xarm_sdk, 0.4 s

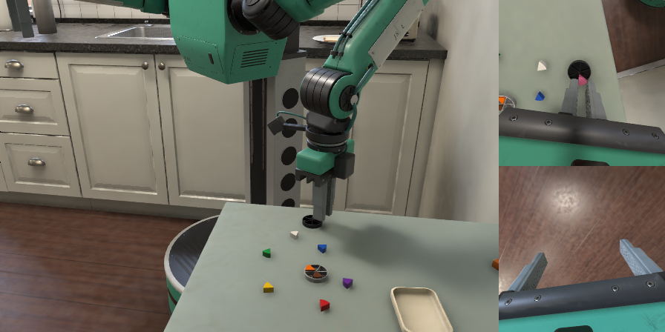R 576 37 302, 0 0 -100, 0 100 0, 110. L 250 636 29, 0 1 -100, -96 -27 0, 12. Camera 727 1115 418, -51 -75 -41, -83 56 -1
right.set_servo_cartesian([576.3, 37.0, 301.7, -179.9, -0.1, -180.0])
right.set_gripper_position(850)
left.set_servo_cartesian([250.3, 635.9, 29.5, -179.9, 0.4, -74.2])
left.set_gripper_position(96)

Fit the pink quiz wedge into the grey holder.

right.set_servo_cartesian([576.4, 37.0, 301.6, -179.9, -0.1, -180.0])
left.set_servo_cartesian([276.0, 665.4, 45.6, -181.3, 3.2, -62.9])
left.set_gripper_position(87)
